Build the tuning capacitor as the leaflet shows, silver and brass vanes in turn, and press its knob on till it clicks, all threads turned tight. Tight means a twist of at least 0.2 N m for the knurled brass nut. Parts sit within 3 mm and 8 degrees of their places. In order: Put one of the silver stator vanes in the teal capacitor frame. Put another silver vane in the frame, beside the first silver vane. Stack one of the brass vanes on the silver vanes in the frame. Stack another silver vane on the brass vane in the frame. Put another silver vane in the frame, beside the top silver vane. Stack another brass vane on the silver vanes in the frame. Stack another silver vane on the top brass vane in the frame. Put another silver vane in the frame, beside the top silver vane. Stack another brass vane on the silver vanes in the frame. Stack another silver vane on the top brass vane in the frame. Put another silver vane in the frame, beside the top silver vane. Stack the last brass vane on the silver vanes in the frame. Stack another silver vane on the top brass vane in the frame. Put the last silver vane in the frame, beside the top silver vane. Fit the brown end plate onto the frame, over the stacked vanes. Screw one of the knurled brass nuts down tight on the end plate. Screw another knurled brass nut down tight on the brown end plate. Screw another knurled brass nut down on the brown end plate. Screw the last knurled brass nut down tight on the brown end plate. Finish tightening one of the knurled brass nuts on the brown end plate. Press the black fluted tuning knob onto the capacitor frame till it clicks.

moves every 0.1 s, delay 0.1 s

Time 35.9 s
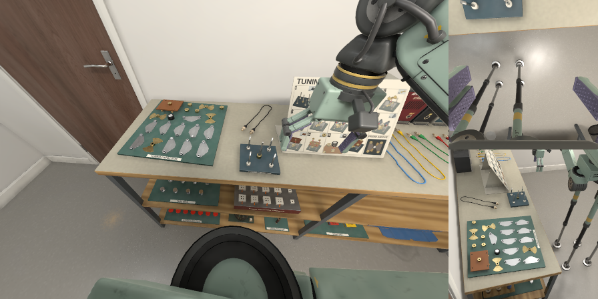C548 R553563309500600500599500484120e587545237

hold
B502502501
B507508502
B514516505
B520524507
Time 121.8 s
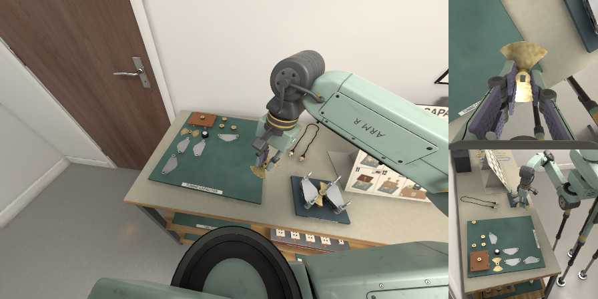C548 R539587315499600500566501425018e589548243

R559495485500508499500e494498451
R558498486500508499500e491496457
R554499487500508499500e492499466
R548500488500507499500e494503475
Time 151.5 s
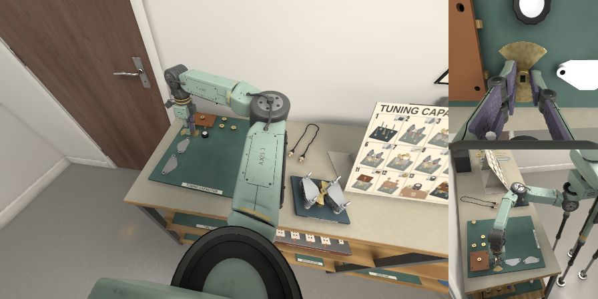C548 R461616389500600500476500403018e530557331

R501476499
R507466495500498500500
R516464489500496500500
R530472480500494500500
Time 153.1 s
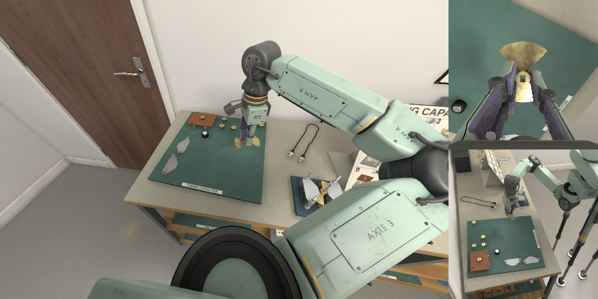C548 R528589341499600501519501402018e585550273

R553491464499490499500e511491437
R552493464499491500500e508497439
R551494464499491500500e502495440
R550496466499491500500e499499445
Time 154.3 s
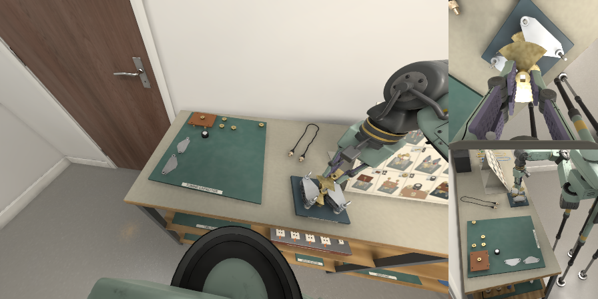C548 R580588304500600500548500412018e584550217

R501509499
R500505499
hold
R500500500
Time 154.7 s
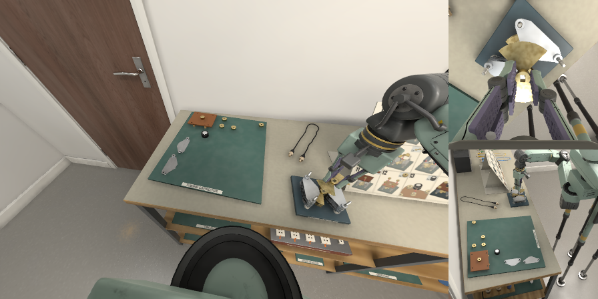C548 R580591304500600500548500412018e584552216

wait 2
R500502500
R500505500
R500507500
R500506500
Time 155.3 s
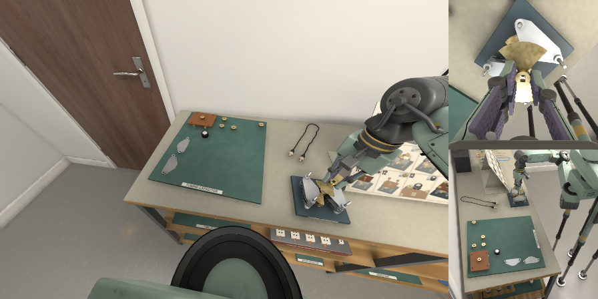C548 R580593304500600500548500412018e585553216

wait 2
R500500500
hold
R500501500
R500508500
R500516500
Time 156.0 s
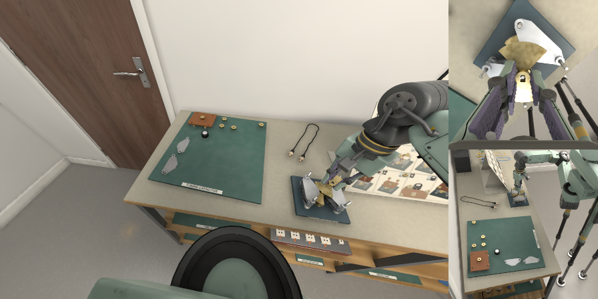C548 R580594304500600500548500412018e585554216

R500519500
R500518500
R500515500
R500510500
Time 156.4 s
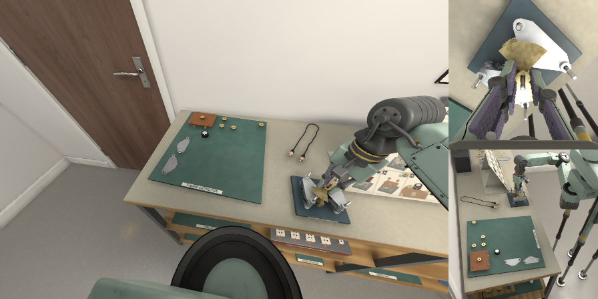C548 R580602304500600500548500412018e586558215

R500505500
hold
hold
R500501500500500500510
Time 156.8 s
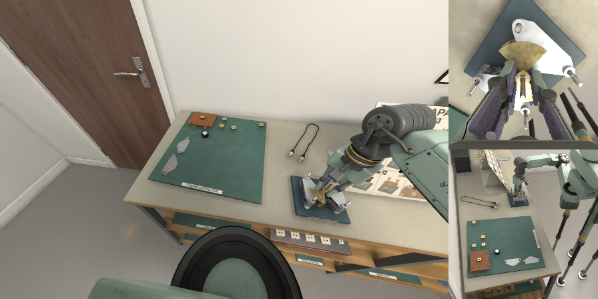C548 R580604304500600500548500412018e586558215

hold
hold
hold
hold
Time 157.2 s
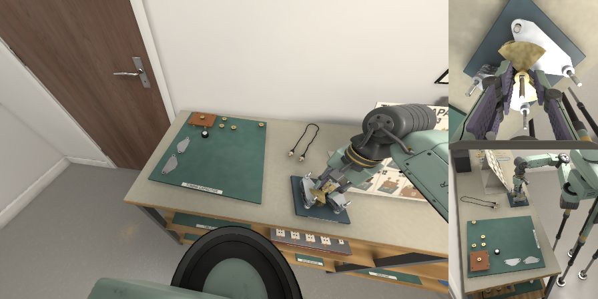C548 R580604304500600500548500412028e586558215

hold
R500489500500499500540
R499477501500500500540
R497466502500501500540
R491461505500503500540e496475508
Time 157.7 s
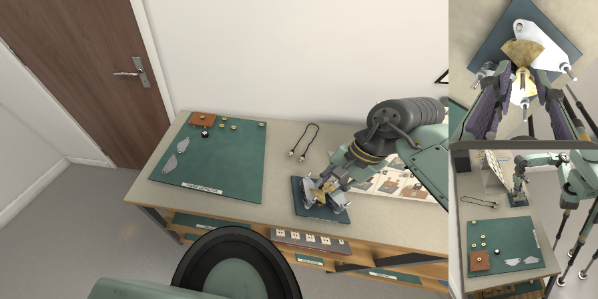C548 R580597304500600500548500412038e585554216

R473471513500505500540e497473516
R456485522500508500540e499474526
R447496526499509500540e500476533
R444500528500509500540e504486542
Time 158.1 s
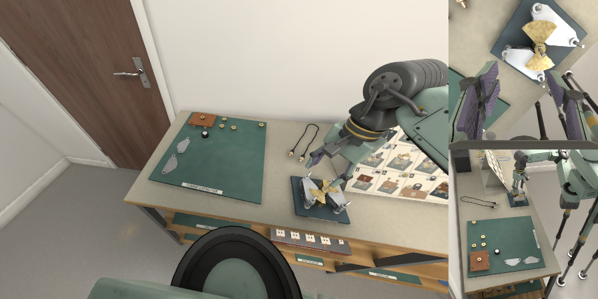C548 R567587311500600500540500408072e584543227

R444504528500509501500e506495547
R443507528500509501500e505500553
R443509528500509501500e501500556
R444510527501509501500e498503558
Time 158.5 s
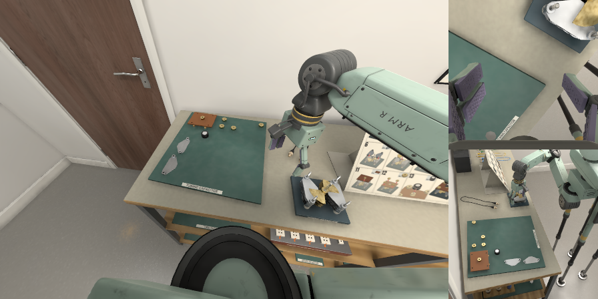C548 R542589324500600499527499404107e586541249

R444511527501509500500e494504561
R444512528501509500500e490510566
R444511528501509501500e483506563
R444511528500509501500e478506561
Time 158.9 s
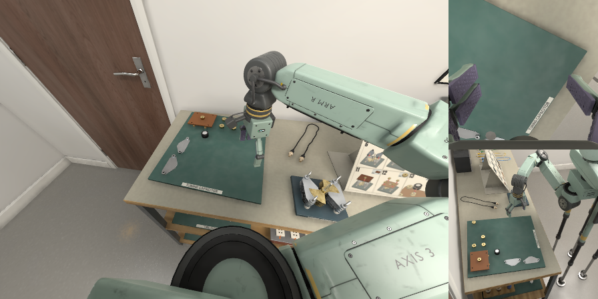C548 R518593336501600499513499401108e581542277

R445511528501509501500e472508560
R443512528501509501500e467504555
R445511527501509501500e462503551
R446511527501509500500e462512549
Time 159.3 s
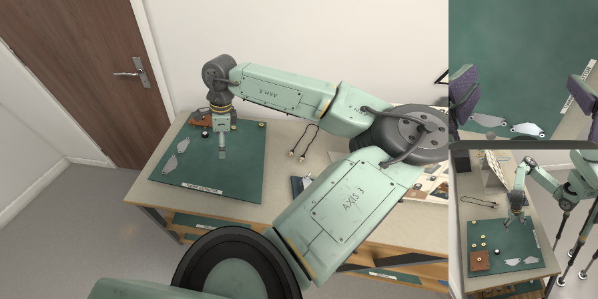C548 R494598348500600499499499400108e567544302

R448511527501509500500e460511544
R451511525501508501500
R457509521501507501500
R462510519501506500500
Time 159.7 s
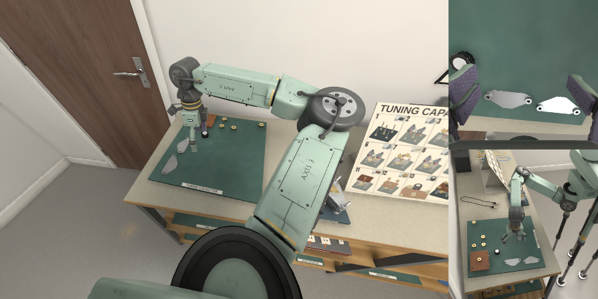C548 R472603359500600499487499401108e550547319

R468512517501505500500
R475513514501504501500
R485514509501503501500
R493515505
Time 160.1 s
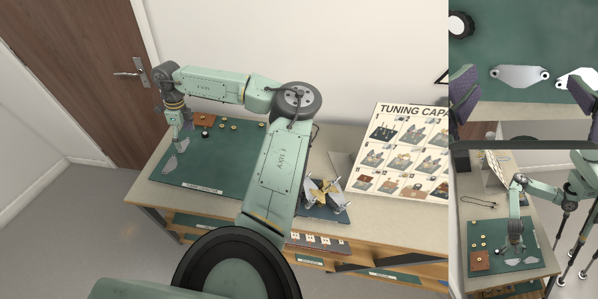C548 R459608366500600499479499402108e539549326

R497510502501501500500
hold
hold
hold
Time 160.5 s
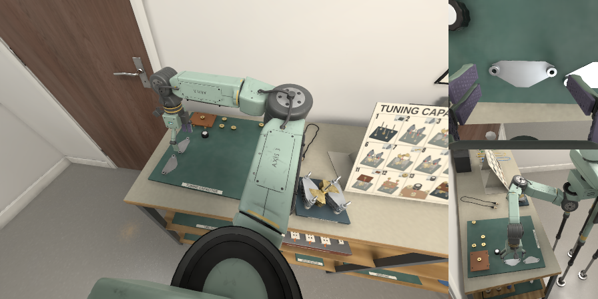C548 R458611366500600500478500402108e538550326

R501509500
R501518500
R500520500
R500515500
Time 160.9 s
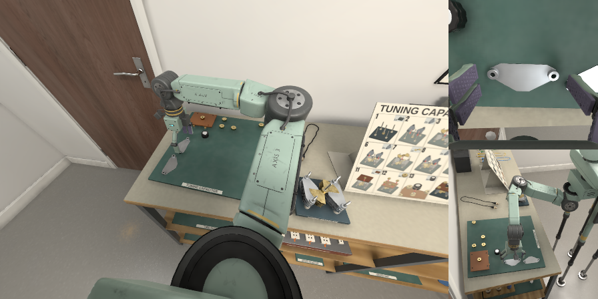C548 R458616366500600500478500402108e539553327

R500508500
hold
hold
R500500500500500500480
hold
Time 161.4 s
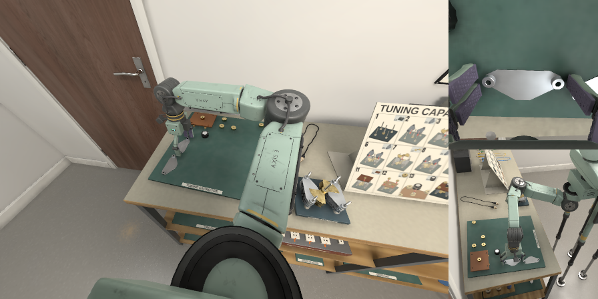C548 R458619366500600500478500402108e539554327

hold
hold
hold
R500500500
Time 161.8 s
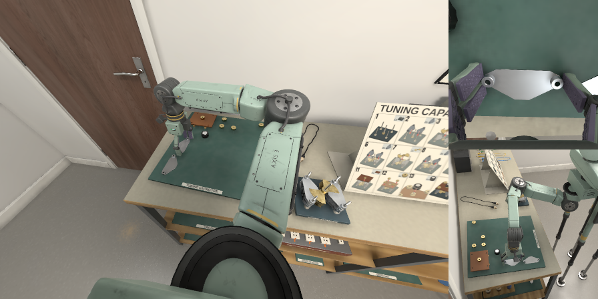C548 R458619366500600500478500402097e539554327

hold
hold
R500489500
R502476499
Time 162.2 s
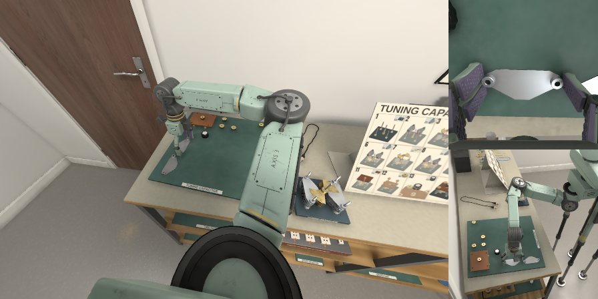C548 R458618366500600500478500402096e539553327

R508466497
R518465492
R533474484
R548483477499499500500
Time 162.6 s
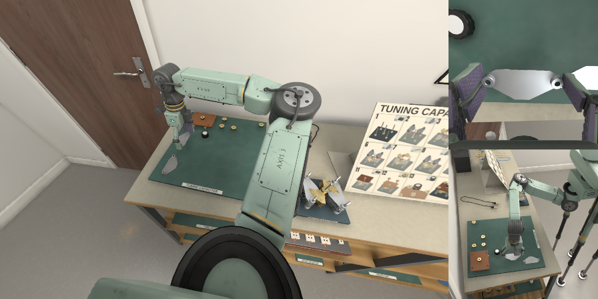C548 R463604364500600501478501402096e546546321

R555490474
R558492474499499500500
R558493473
R558493473
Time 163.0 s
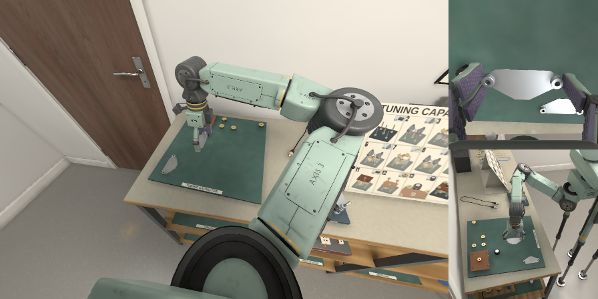C548 R487600352499600501479501402096e567546303

R558494473499499499500
R557494473
R558493473
R558493473499499500500
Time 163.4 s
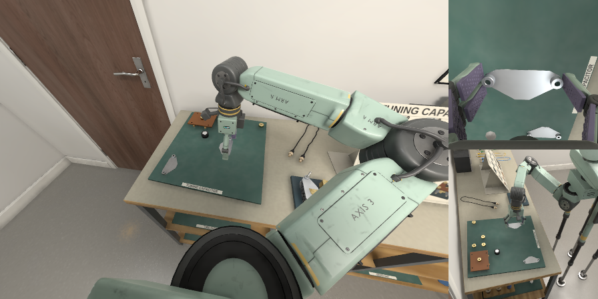C548 R512597340500600501480501402096e583549280

R558493473e522510442
R558493473e514499438
R557493474e509499441
R558493473499499499500e503494439
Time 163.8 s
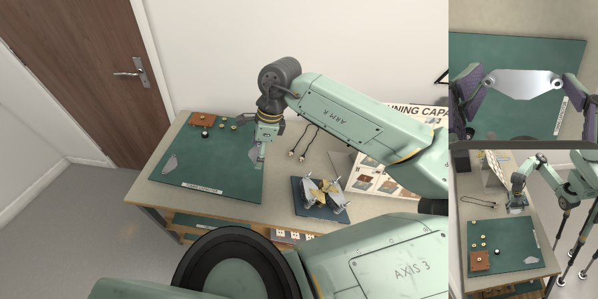C548 R537593328499600501481500402096e590551253

R558494474e499497444
R558495473e495497446
R557497474e492496451
R553498476e492499460
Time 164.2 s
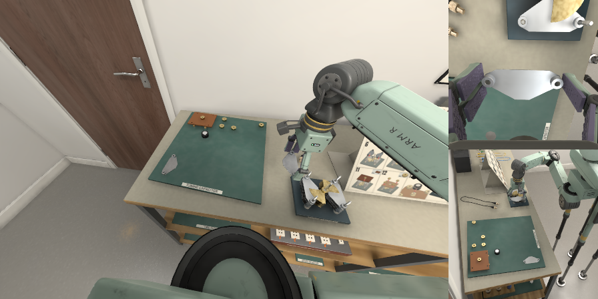C548 R562591316499600500482500402096e588550229

R549499478500499499500e489493466
R545501479e490495472
R537501482e495504481
R532504485e498509486
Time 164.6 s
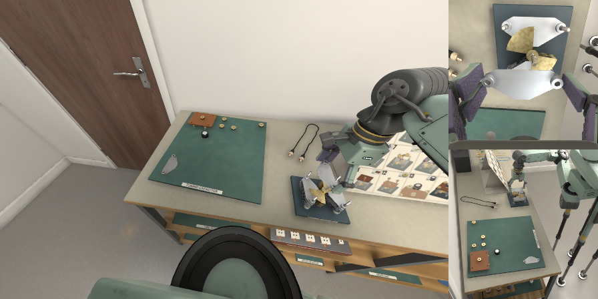C548 R582591306500600500483500401096e584550217

R524508490e499507491
R515512494
R507513497
R502511499
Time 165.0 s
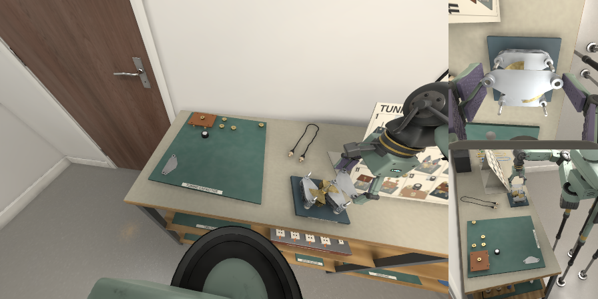C548 R591595302500600500483500401096e584553214

hold
hold
hold
R500503500
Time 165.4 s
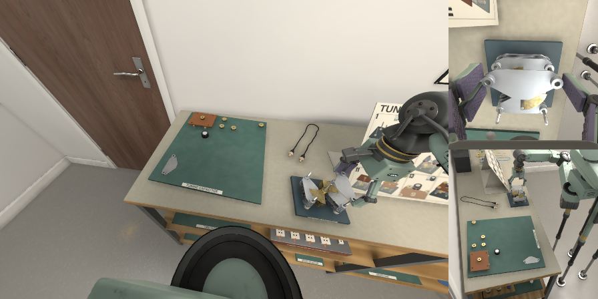C548 R591597302500600500483500401096e584554214

R500506500500499500500
R500507500
R500506500
hold
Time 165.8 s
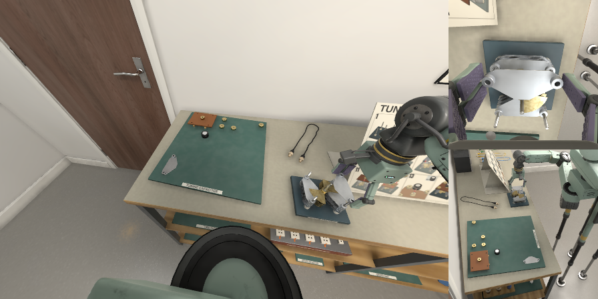C548 R591599302500600500484500401096e584555213

hold
hold
R500508500
R500515499
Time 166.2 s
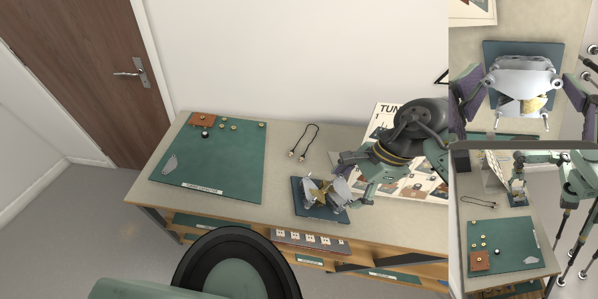C548 R591601302500600500484500401096e584556213

R500515499
R500511500
R500506500
hold
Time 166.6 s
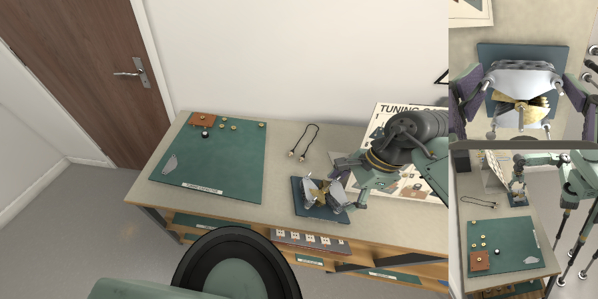C548 R591606302500600500484500401096e585559213

hold
R500501500500500500511
hold
hold
hold
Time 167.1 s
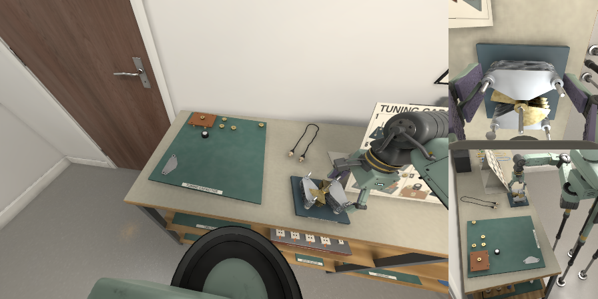C548 R591606302500600500484500401105e585559212

hold
hold
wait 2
R500487500
R498474501
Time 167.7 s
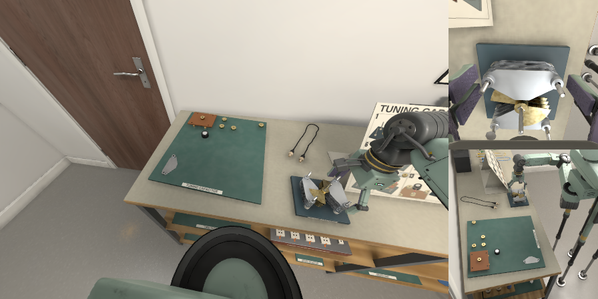C548 R591604302500600500484500401108e584558213

R491465502500501500500
R481465505
R463477510
R446491514
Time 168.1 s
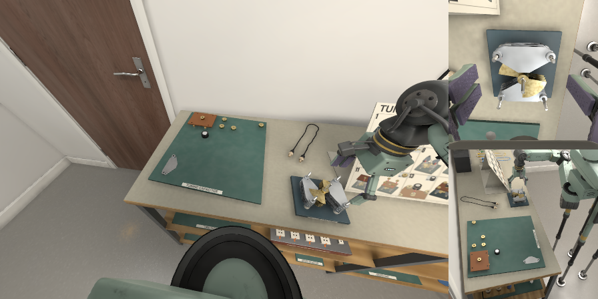C548 R582590304500600500483500401108e584550216

R438500515499501501500e500482520
R437503516
R437505516500501501500
R437506516e505492538
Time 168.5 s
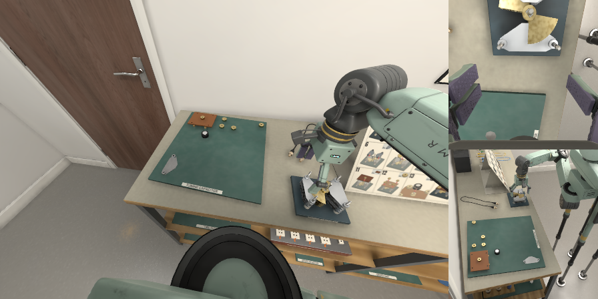C548 R555591311501600499482500402108e584542227

R436507516501501501500e507499547
R436509516e508507557
R437509516500501501500e504507564
R436509517500501501500e497504569
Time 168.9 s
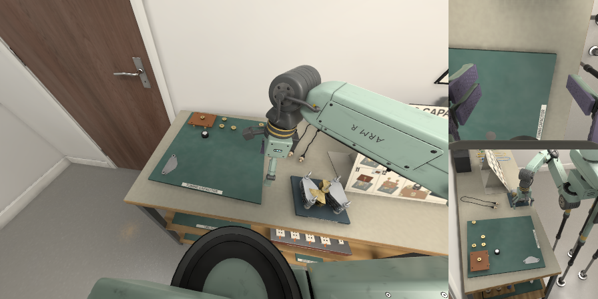C548 R528594319501600500480500402108e586542251

R435509517500501501500e490507575
R436510516500501501500e483507574
R436509516e475509574
R437509516501501501500e467502566
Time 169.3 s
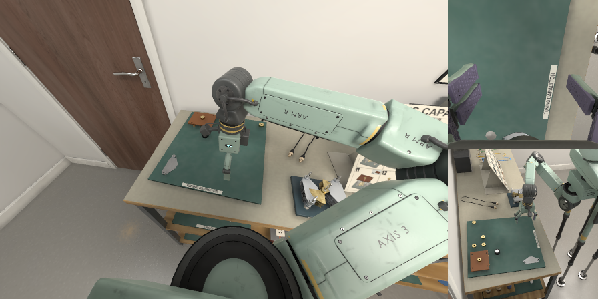C548 R500598326501600499479499402108e579544284

R435509516e460506566
R437508516501501501500e456507560
R438509516500501501500e452501551
R442509515e451500542
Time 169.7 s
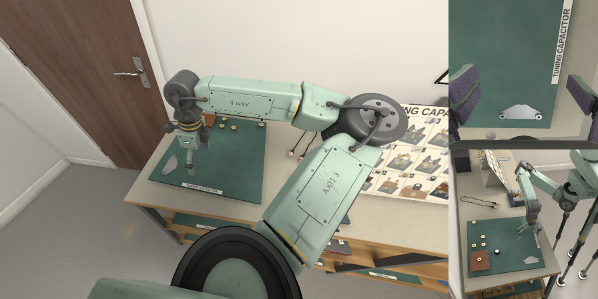C548 R473602333501600499477499403108e560545310

R448508513501501501500e456513538
R454508512e460516532
R463510510
R469512508
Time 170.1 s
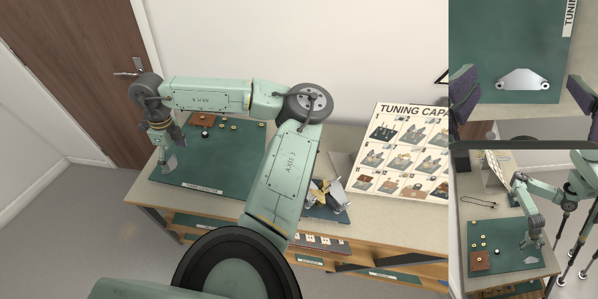C548 R453606338500600499476499403108e541549324

R481514506
R489515503
R496509502
hold
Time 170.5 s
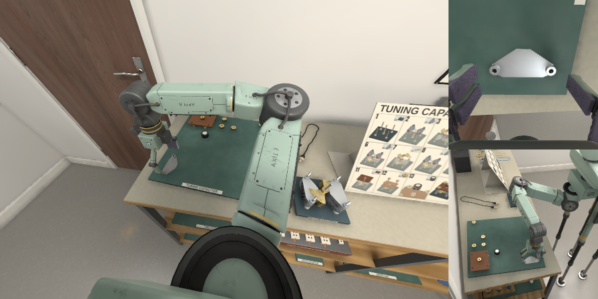C548 R447611340500600500476500403108e536551327

hold
hold
R500510500500501500500
R501518499
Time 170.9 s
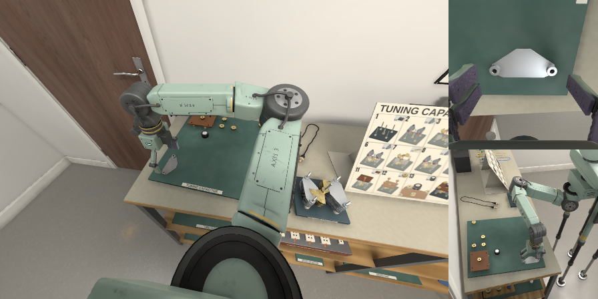C548 R447613340500600500476500403108e536552328

R500519500
R500515500
R500508500
hold
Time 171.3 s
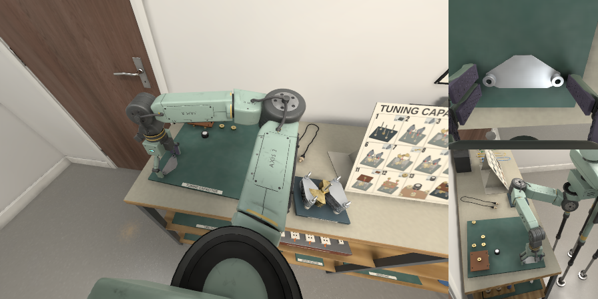C548 R447619340500600500476500403108e537554328

hold
hold
R500500500500500500480
hold
hold
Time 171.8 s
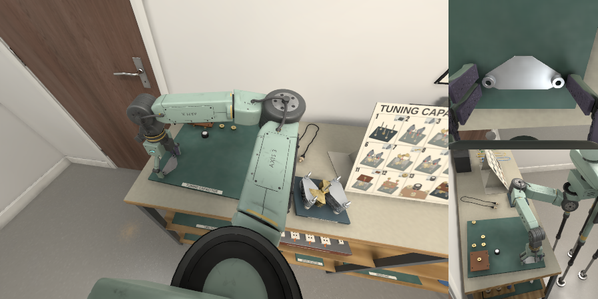C548 R447619340500600500476500403102e537554328

hold
hold
hold
hold
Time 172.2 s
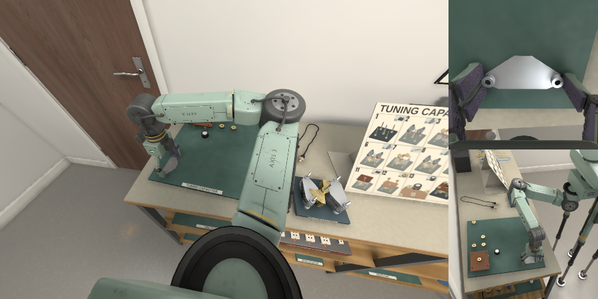C548 R447619340500600500476500403097e537554328

hold
R500488500
R502475499
R510465497
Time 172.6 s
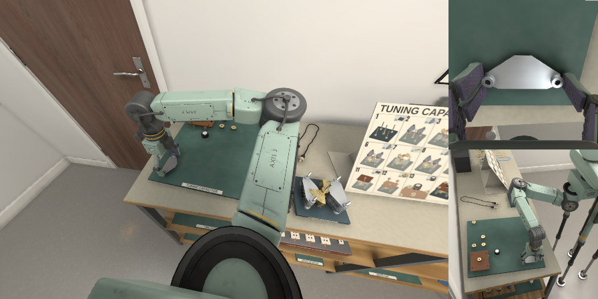C548 R447613340500600500475500403096e537552327

R521464494
R538473490
R554483486499499500500
R562489484
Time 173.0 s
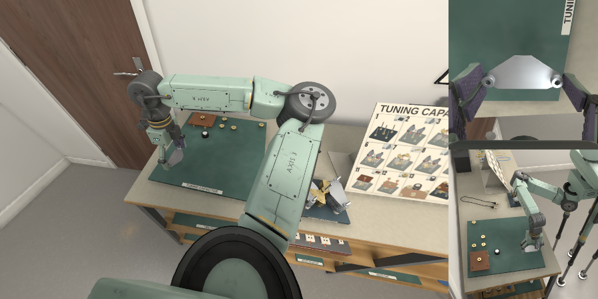C548 R463601336499600501476500403096e552547317

R562491484499499499500e553510461
R563491483499499499500e550513456
R563491483499499499500e546514452
R564491483499499499500e543503440
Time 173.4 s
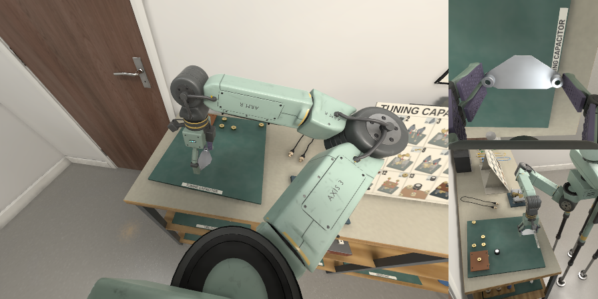C548 R490597328499600501477500403096e574553298

R564491483499499499500e538499434
R564490483499499499500e531496428
R565491484e524497426
R564492483500499499500e515495425
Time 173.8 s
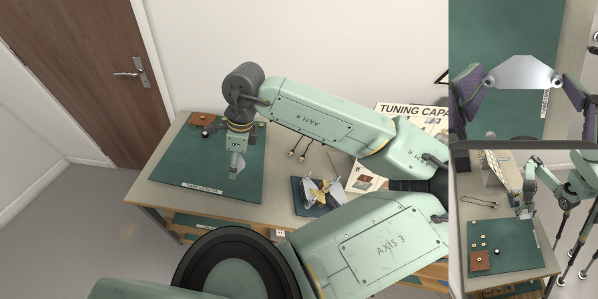C548 R518593320499600500479500402096e588552266

R563493483e506490426
R562495484499499499500e500491433
R562497484e496495440
R556499485500499499500e495502452
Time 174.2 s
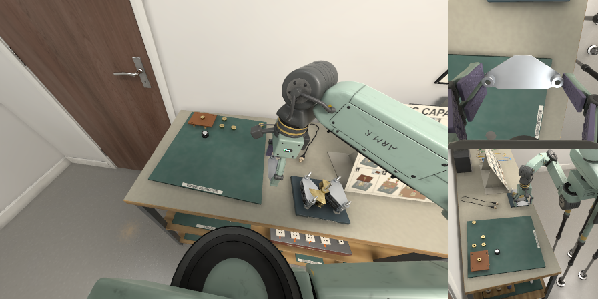C548 R545591313499600500480500402096e589550236

R551500487500499499500e492498459
R545501489e493499468
R538503490e495502477
R528508493e495499482
